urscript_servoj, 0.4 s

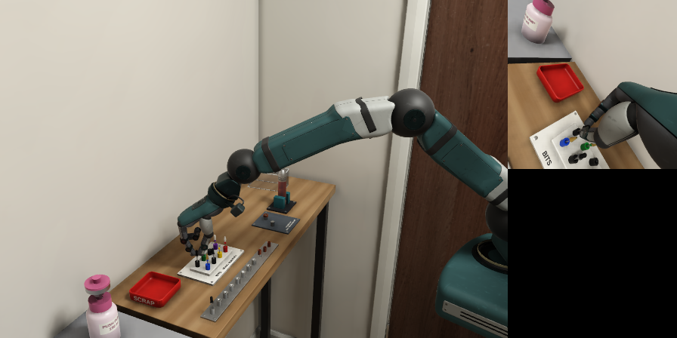R joints -38 41 75 27 0, 600 446 56, 0 0 -100, 78 62 0, 0, tips 15 37 124, 16 55 125, 6 44 69. Torso joints 475. Camera -141 1071 661, 62 -69 -39, -74 -67 0
servoj([-0.6687, 0.7242, 1.3061, 0.4688, -0.0014])
rq_move(255)
set_thumb([0.015, 0.037, 0.124])
set_index([0.016, 0.055, 0.125])
set_middle([0.006, 0.044, 0.069])
set_torso([0.475])

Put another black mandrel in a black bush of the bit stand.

servoj([-0.6699, 0.7297, 1.3078, 0.4615, -0.0005])
rq_move(248)
set_thumb([0.015, 0.033, 0.124])
set_index([0.016, 0.059, 0.125])
set_middle([0.006, 0.043, 0.070])
